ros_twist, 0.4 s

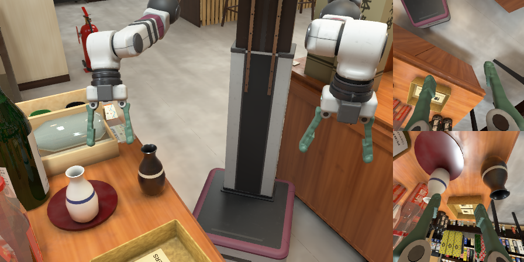R 475 -268 832, 46 19 -87, -39 92 -1, 72. L 466 212 897, 0 0 -100, 0 100 0, 100. Camera 1074 118 1307, -80 -24 -55, -29 96 0

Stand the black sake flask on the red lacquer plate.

right_twist: {linear: {x: -0.140, y: 0.113, z: -0.012}, angular: {x: 0.02, y: 0.00, z: 0.34}}
right_gripper: {position: 0.072}
left_twist: {linear: {x: 0.000, y: 0.000, z: 0.000}, angular: {x: 0.00, y: 0.00, z: 0.00}}
left_gripper: {position: 0.100}
